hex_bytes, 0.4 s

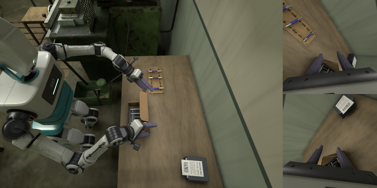R 52 777 230, 64 71 30, -52 69 -51, 60. L 45 781 495, 65 71 -26, 55 -68 -48, 61. Base. Camera 965, 0 86 51, 100 0 0

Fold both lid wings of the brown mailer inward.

6A48327AA7E78977BD88D6AD7D579E83188484B887800800800
